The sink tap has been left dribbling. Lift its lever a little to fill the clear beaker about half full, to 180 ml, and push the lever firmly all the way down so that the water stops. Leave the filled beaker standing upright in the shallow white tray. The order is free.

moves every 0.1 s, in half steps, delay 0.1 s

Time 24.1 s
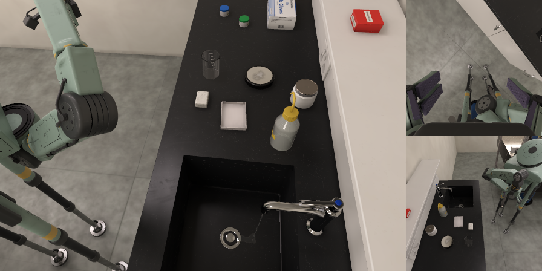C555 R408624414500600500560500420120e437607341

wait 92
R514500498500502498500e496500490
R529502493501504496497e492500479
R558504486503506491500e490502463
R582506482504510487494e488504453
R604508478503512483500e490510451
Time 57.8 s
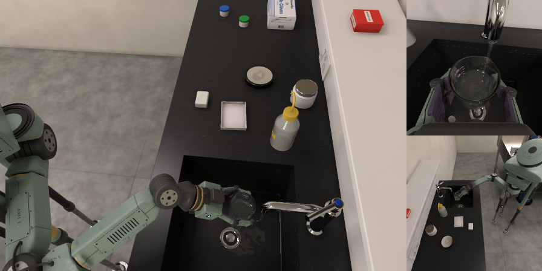C555 R519689321582557501501500400069e393670274

R482438594500488500500
R487436600500486500500
R493444603500486500500
R500456608500486500500
R507472614500486500500
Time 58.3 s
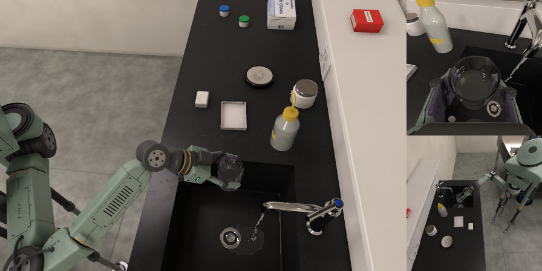C555 R515675345581557510512500401069e405660278

R513484613500486500500
R516492615502486500500
R518494615502486500500
R518494615500486500500e574490554
R518494615500486498500e573492561
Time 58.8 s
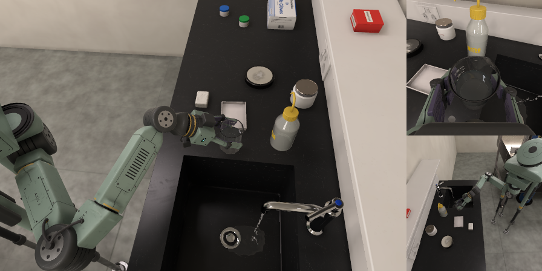C555 R519672375579558520524500403069e425655290

R517496613500488498500e570494563
R517498609500488500500
R514510595500488500500
R511520573500490500500
R505526544
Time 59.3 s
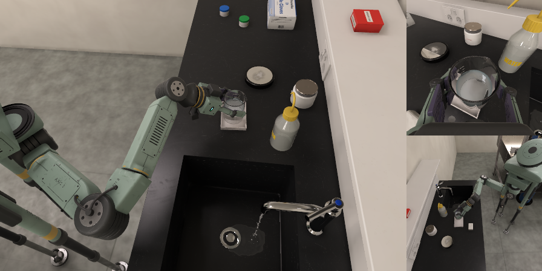C555 R523673402577558528534500406069e440654305

R501524518
R500516502
hold
hold
hold
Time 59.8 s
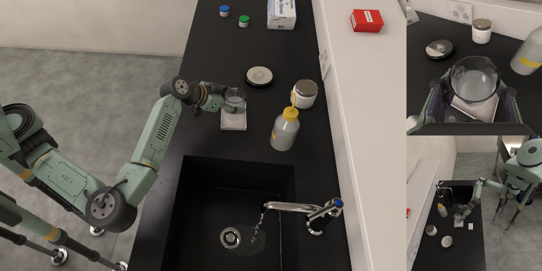C555 R523677406576558529536500407069e441656306

hold
hold
R498498500
hold
hold
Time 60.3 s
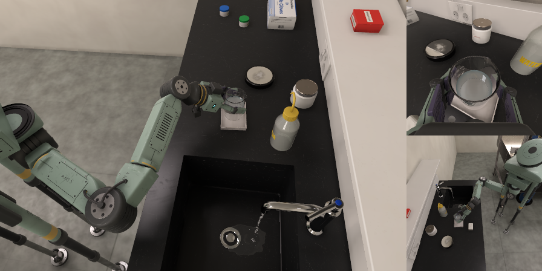C555 R523677406576558529535500407069e441656306

hold
hold
hold
hold
hold
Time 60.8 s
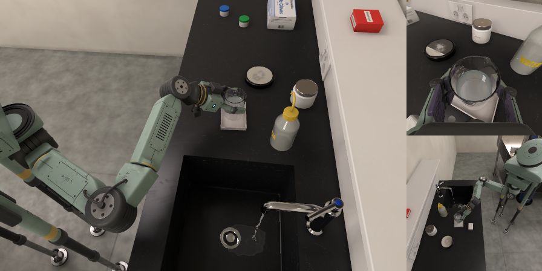C555 R523677406576558529536500407069e441656306

hold
hold
hold
hold
hold
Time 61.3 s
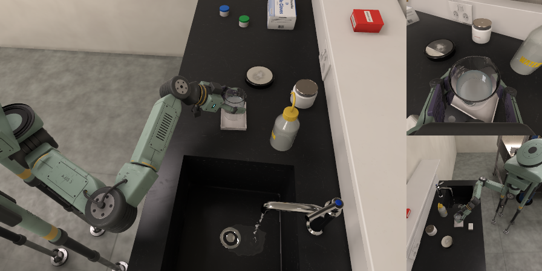C555 R523677406576558529535500407069e441656306

hold
hold
hold
hold
hold
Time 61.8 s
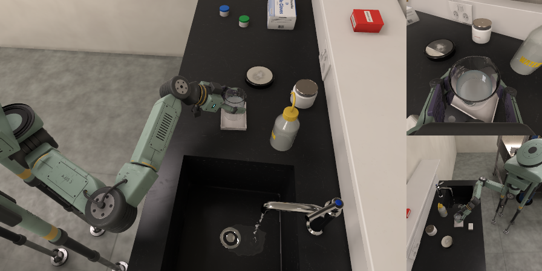C555 R523677406576558529535500407069e441656306

hold
hold
hold
hold
hold
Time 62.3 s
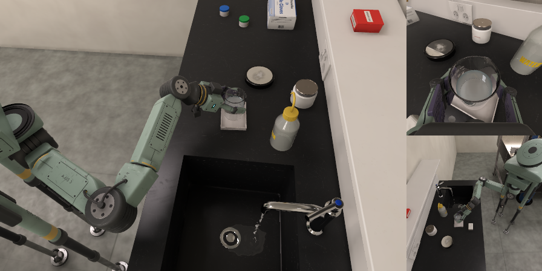C555 R523677406576558529535500407069e441656306

hold
hold
hold
hold
hold
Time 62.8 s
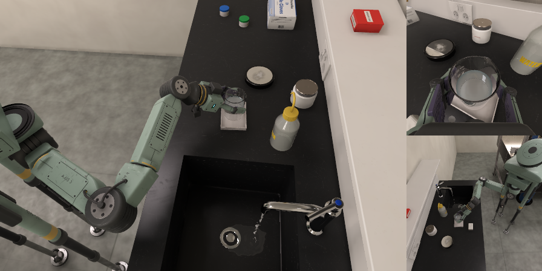C555 R523677406576558529535500407069e441656306

hold
hold
hold
hold
hold
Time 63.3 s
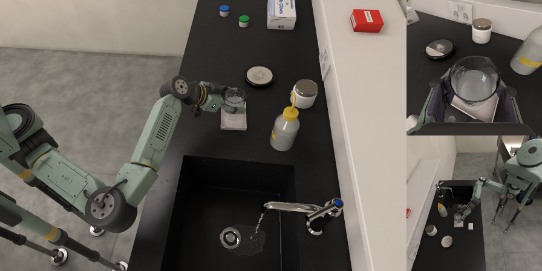C555 R523677406576558529535500407069e441656306

hold
hold
hold
hold
hold
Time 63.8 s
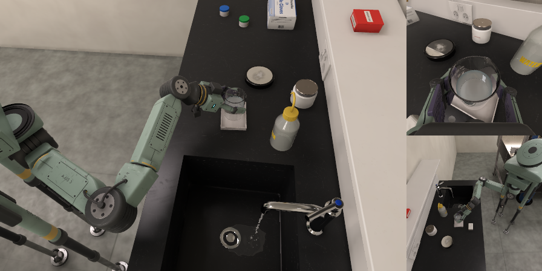C555 R523677406576558529535500407069e441656306

hold
hold
hold
hold
hold
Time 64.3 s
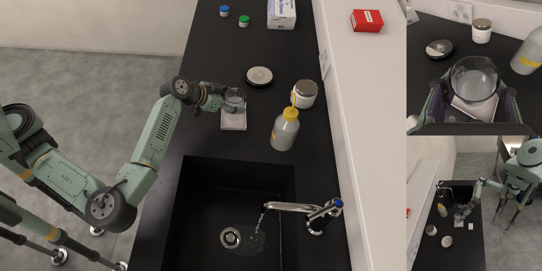C555 R523677406576558529535500407069e441656306

hold
hold
hold
hold
hold
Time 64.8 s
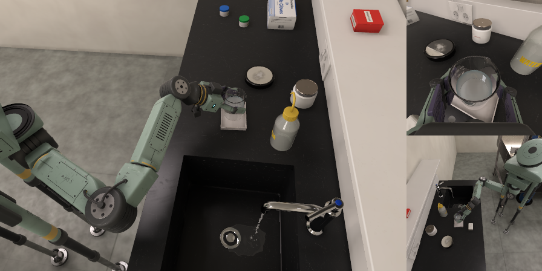C555 R523677406576558529536500407069e441656306

hold
hold
hold
hold
hold
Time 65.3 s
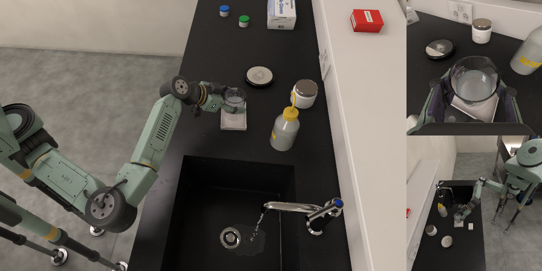C555 R523677406576558529535500407069e441656306

hold
hold
hold
hold
hold
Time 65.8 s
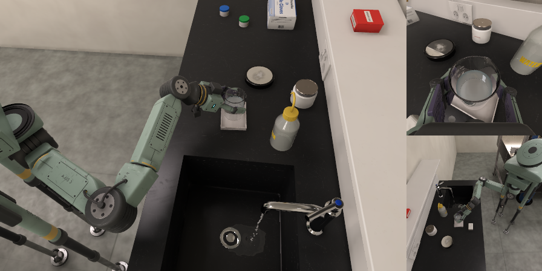C555 R523677406576558529535500407069e441656306

hold
hold
hold
hold
hold
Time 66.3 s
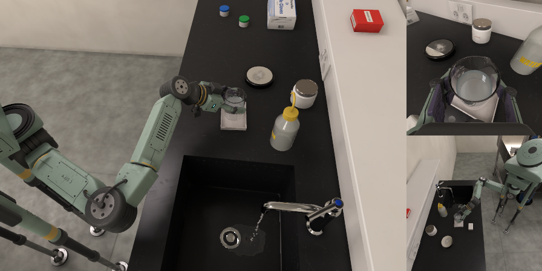C555 R523677406576558529536500407069e441656306

hold
hold
hold
hold
hold
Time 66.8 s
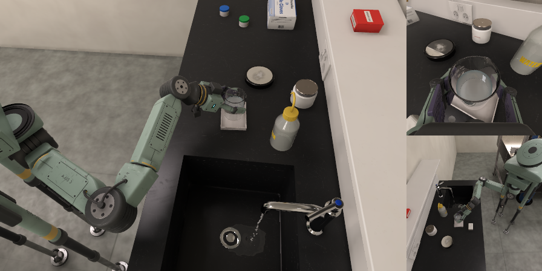C555 R523677406576558529535500407069e441656306

hold
hold
hold
hold
hold
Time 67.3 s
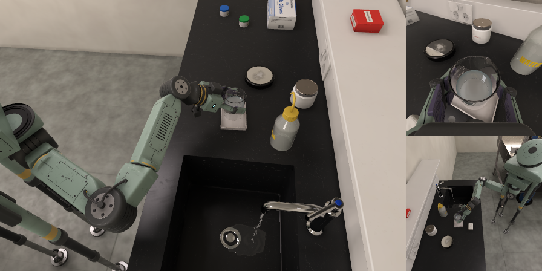C555 R523677406576558529535500407069e441656306

hold
hold
hold
hold
hold
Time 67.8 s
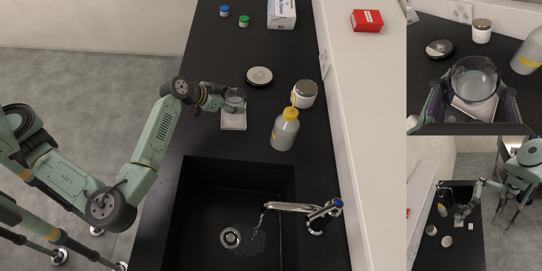C555 R523677406576558529535500407069e441656306

hold
hold
hold
hold
R500504500
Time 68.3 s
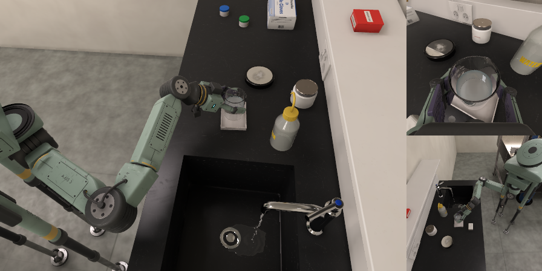C555 R523677406576558529535500407069e441656306

R500510500
R500516500
R500518500
R500516500
R500512500
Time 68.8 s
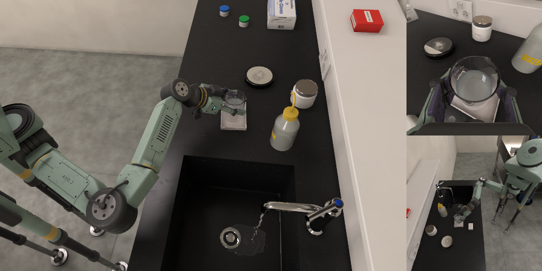C555 R523680406576558529536500407069e441658306

hold
hold
R500502500500500500500
R500504500500500500519
hold
